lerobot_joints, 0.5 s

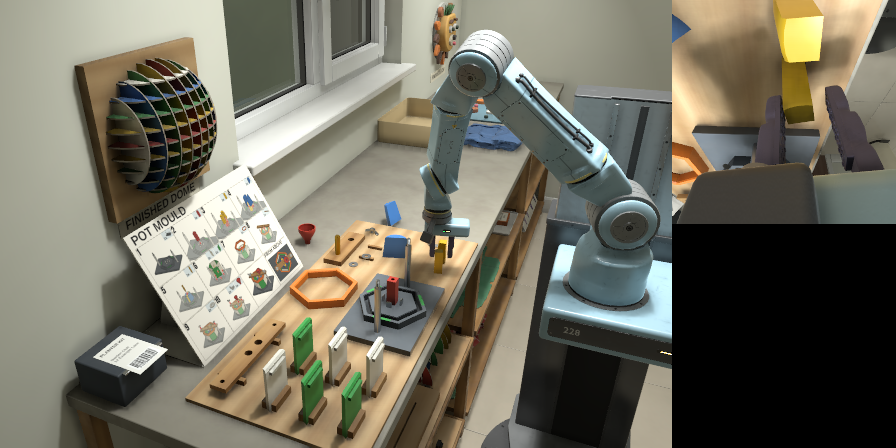R joints 75 41 -30 129 50 27 5, 1 -384 66, 0 0 -100, -26 97 0, 31. Torso joints 535. Base. Camera 1232 -65 784, -80 -38 -45, -42 91 -2
{"j1.pos": 75.3, "j2.pos": 41.5, "j3.pos": -29.6, "j4.pos": 129.4, "j5.pos": 50.2, "j6.pos": 26.7, "j7.pos": 5.2, "grip.pos": 43, "t1.pos": 534.7, "forward.pos": 0.0, "left.pos": 0.0, "turn_left.pos": 0.0}

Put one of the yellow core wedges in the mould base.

{"j1.pos": 75.7, "j2.pos": 41.5, "j3.pos": -29.2, "j4.pos": 129.5, "j5.pos": 50.5, "j6.pos": 26.3, "j7.pos": 4.7, "grip.pos": 0, "t1.pos": 534.7, "forward.pos": -0.1, "left.pos": 0.0, "turn_left.pos": 0.0}
